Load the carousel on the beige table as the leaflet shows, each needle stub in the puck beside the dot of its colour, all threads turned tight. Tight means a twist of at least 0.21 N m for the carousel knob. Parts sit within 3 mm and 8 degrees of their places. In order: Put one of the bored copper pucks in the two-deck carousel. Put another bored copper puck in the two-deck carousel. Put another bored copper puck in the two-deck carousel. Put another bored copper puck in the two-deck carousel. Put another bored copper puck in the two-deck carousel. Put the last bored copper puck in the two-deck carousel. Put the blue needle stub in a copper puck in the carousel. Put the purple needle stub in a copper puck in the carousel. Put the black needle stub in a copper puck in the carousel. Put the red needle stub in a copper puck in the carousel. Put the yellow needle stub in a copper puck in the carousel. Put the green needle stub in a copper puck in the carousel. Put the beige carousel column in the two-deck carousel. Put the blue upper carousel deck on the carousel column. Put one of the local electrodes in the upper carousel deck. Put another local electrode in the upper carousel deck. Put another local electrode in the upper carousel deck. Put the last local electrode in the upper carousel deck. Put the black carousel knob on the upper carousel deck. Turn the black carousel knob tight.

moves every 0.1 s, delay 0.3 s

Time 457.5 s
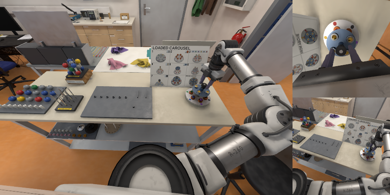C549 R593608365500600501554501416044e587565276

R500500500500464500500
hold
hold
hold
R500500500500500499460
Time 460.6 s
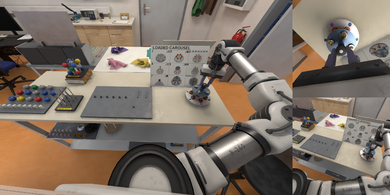C549 R593608365500600501415499553031e585559275

R499500500500559501500
R499500500500559501500
R499500500500559500500
R499500500500559500500
R499500500500559500500
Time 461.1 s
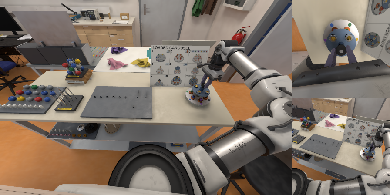C549 R593608365500600501504499600031e584555275

R499500500500559500500
R499500500500559500500
R499500501500555500500
R499500501500536500500
hold
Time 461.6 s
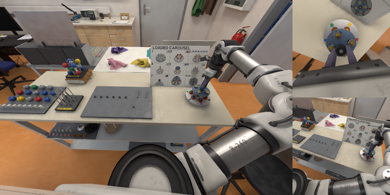C549 R593608365500600500593500538031e583550275

hold
hold
R500500501500500500513
hold
hold
hold
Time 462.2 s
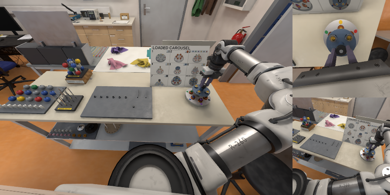C549 R593608365500600500599500516031e582548275

R500500500
hold
R500500500501487500500
R500500500500465500500
R500500500500448500500e505512499
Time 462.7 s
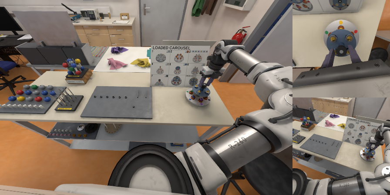C549 R593608365500600500598500518044e582548275

R500500500500442500500
R500501500500441500500
R500500500500441500500
R500500500500441500500
R501500500500441500500
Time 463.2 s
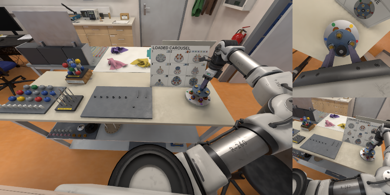C549 R593608365500600501554500584044e584553275

R501500500500441499500
R500500500500441500500
R500500500500441500500
R500500500500441500500
R499501500500441500500
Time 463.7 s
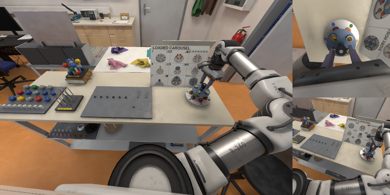C549 R593608365500600500445499584044e585557275

R500500500500441500500
R500500500501441500500
R500500500500442500500
R500500499500442500500
R500500500500441500500
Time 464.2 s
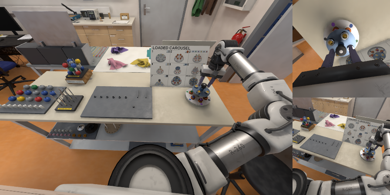C549 R593608365500600501400500505044e586560275

R500501500500441500500
R500500500500441500500
R500500500500441500500
R500500500500441500500
R500500500500441500500
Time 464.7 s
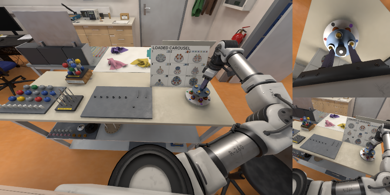C549 R593608365500600501454500411044e586563276

R500500500500441500500
R500500500500441500500
R500500500500441500500
R500500500500441500500e501508501
R500500500500441500500
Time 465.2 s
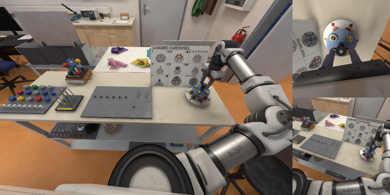C549 R593608365500600501554501416044e586565276

R500500500500454500500
R500501500500476500500
hold
hold
hold
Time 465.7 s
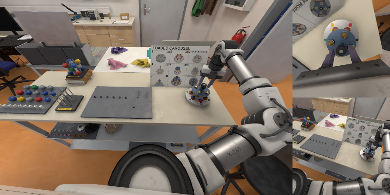C549 R591605368499600501596501473044e584564279

R500500500500500500460
R500500500500500500460
R500500500500500500460
hold
R500500500500500500460
R500500500500500500490
R500500500500512500490
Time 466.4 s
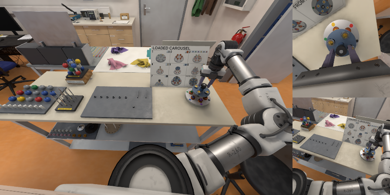C549 R591605368499600501596501473031e584564279

R500500500500535500490
R500500500500552500500
R500500500500558500500
R500500500499559500500
R500500500499559500500
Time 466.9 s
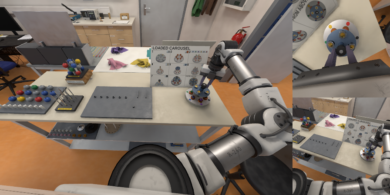C549 R591605368500600501570501429030e584563279

R500500500499559500500
R500500500499559500500
R500500500499559500500
R500500500499559500500
R500500500499559501500
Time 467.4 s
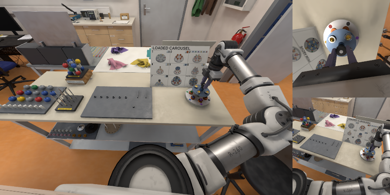C549 R591605368500600501484501401030e584561279

R500500500500559501500
R500500500500559501500
R500500500500559501500
R500500500500559501500
R500500500500559501500
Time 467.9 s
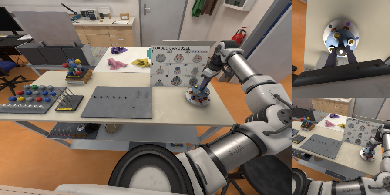C549 R591605368500600501407500464030e583559278

R500500500500559501500
R500500500500559501500
R500500500500559501500
R499500500500559501500
R499500500500559501500
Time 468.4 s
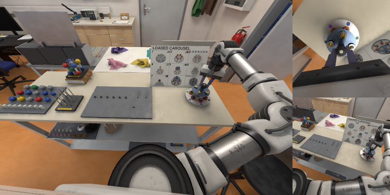C549 R592605368500600501422500563030e583556278

R500500500500559500500
R500500500500559500500
R500500500500559500500
R500500500500559500500
R499500500500559500500
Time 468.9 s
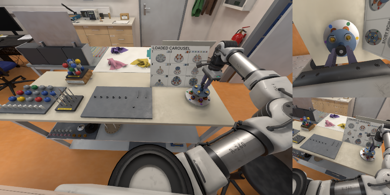C549 R591605368500600500525500597030e582552278

R499500500500559500500
R500500500500559500500
R500500500500546500500
R500500500500524500500
hold
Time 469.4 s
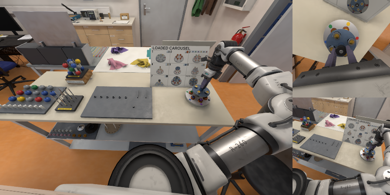C549 R591605368500600501593500537030e580547278

R500500500500501500500
hold
hold
R500500500500500500514
hold
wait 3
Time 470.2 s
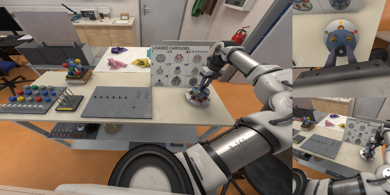C549 R591605368500600501599500516030e580546278

hold
R500500500500487500500
R500500500500465500500
R500500500500448500500
R500500500500442500500
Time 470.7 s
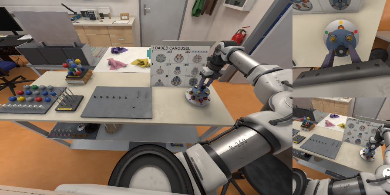C549 R591605368500600501599500517044e580546278

R500500500500442500500
R500500500500442500500
R500500500500441500500
R500500500501441500500
R500500500501441500500
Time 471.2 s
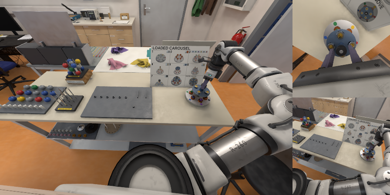C549 R591605368499600500537500593044e581551278

R500500500500441500500e502510500
R500500500500441499500
R500501500500441500500
R500500500500441500500
R500500500500441500500
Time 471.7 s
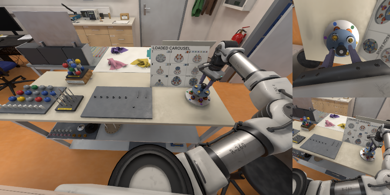C549 R591605368499600501446499584044e583555278

R500500500500441500500
R500500500500441500500
R500500500501441500500
R500500500501441500500
R500500500500441500500
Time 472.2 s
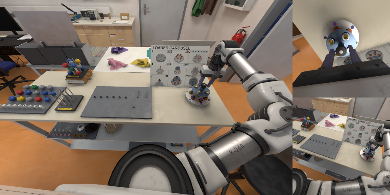C549 R593609365499600500401499484044e586561276

R500500500500441500500
R500501500500441500500
R500500500500442500500
R500500500500442500500
R500500500500441500500
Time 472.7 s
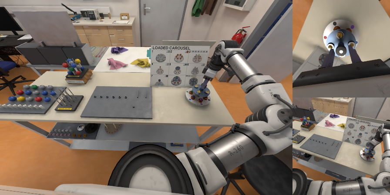C549 R593609365499600501464500407044e586564276

R500500500500441500500
R500500500500441500500
R500500500500441500500
R500500500500441500500
R500500500500453500500
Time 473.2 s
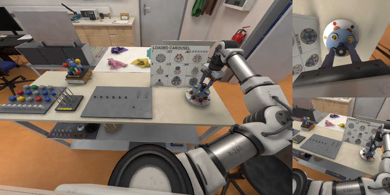C549 R593609365499600500562501422044e586565276

R500500500500476500500
R500500500500493500500
hold
hold
R500500500500501500460
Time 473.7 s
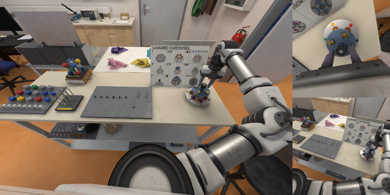C549 R593609365499600500596501474044e587566276

R500500500500500500460
R500500500500500500460
R500500500500500500460
R500500500500500500469
hold
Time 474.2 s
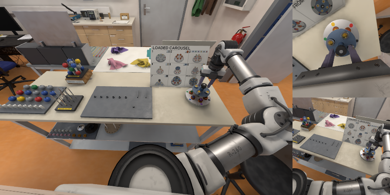C549 R593609365499600500597501474031e587566276

R500500500500513500500e500502500
R500500500500535499500
R500500500500552499500
R500500500500558499500
R500500500500559499500
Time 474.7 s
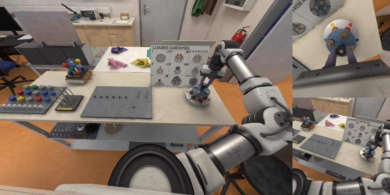C549 R593609365499600500589501454030e587567276

R500500500500559499500
R500500500499559500500
R500500500499559500500
R500500500499559500500
R500500500499559500500
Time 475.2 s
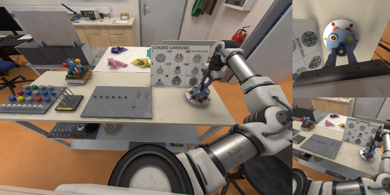C549 R593608365499600501495501400030e586564276

R500500499499559500500
R500500499499559500500
R500500499499559500500
R500500499499559500500e500499501
R500500499499559501500
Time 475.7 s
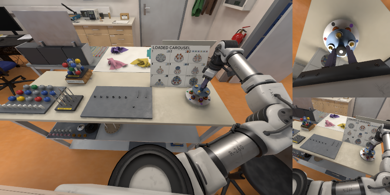C549 R593608365500600501411500454030e586562275

R500500499499559501500
R500500499499559501500
R499500499500559501500
R499500499500559501500
R499500499500559501500
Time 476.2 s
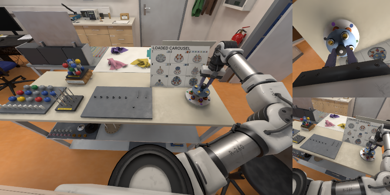C549 R592606368500600501416500554030e583557278

R499500500500559501500
R499500500500559501500
R499500500500559501500
R499500500500559501500
R499500500500559501500
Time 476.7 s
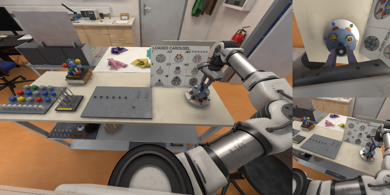C549 R592606368500600500505500600030e582554278

R499500500501559500500
R499500500500559500500
R499500500500559500500
R499500501500546500500
R500500501500524500500
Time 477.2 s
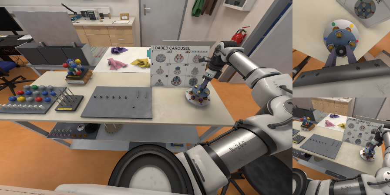C549 R591606368500600500583500555030e581549278

hold
hold
R500500501500500500514
hold
hold
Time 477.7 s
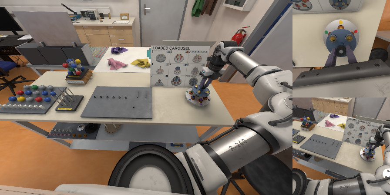C549 R592606368500600500599500516030e580547278

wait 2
R500500500
R500500499500496500500
R500500499500477500500
R500500500500456500500
R500500500500444500500
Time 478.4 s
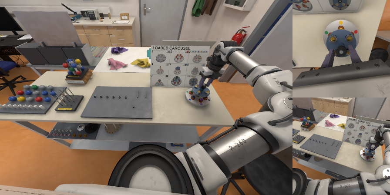C549 R591606368500600500598500517044e580547278

R500500500501442500500
R500500500500442500500
R500500500500442500500
R500500500500441500500
R500501500500441500500
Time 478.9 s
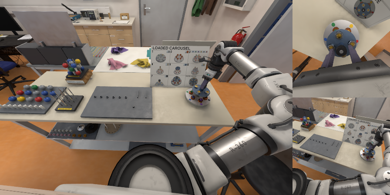C549 R591606368500600501556499583044e582551278

R500500500500442500500
R500500500500442500500
R500500500500442500500
R500500500500442500500
R500500500501441500500
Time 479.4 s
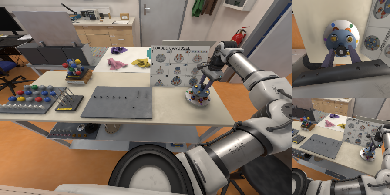C549 R591606368499600500448499585044e583555278

R500500500501441500500
R501501500500442500500
R500500500500446500500e501509502
R500500500500465500500
R500500500500485500500
